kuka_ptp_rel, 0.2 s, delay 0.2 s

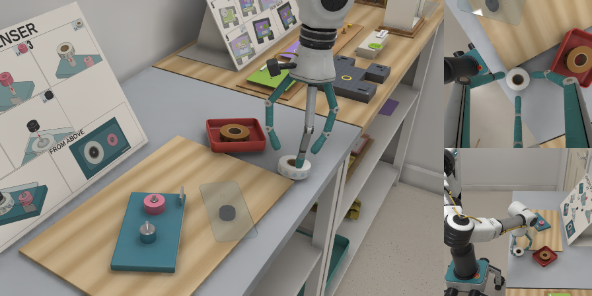R joints 80 61 -102 110 -97 66 -74, 418 -201 46, -1 13 -99, 55 -83 -12, 67, tips 0 -40 200, 35 20 199, -34 20 199. Torso joints 423. Camera 73 537 592, 47 -68 -56, -81 -58 2

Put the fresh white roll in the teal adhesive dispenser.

PTP_REL {A1 -0.87, A2 -0.64, A3 -0.23, A4 -0.73, A5 -0.63, A6 -0.82, A7 0.11}
GRIP(70.9)
SET_thumb({thumb_x 0.0, thumb_y -1.0, thumb_z 0.0})
SET_index({index_x 1.1, index_y 0.5, index_z 0.0})
SET_middle({middle_x -0.9, middle_y 0.5, middle_z 0.0})
